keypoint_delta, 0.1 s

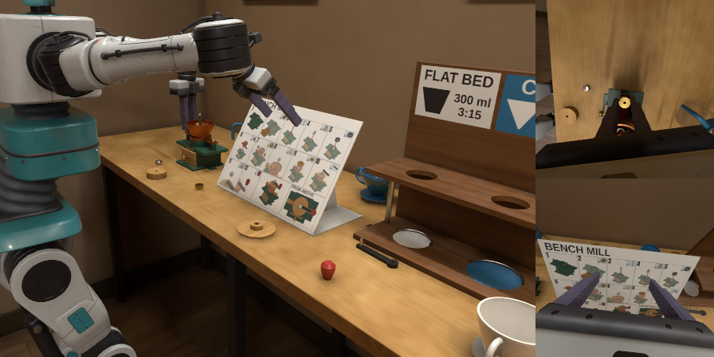R 42 239 1134, 57 71 42, 60 0 -80, 114. L -275 371 1541, 0 100 0, 57 0 82, 24. Base. Camera 492, 1 34 94, 100 -3 0

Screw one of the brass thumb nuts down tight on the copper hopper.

L500503500486500480514500520 B500500500
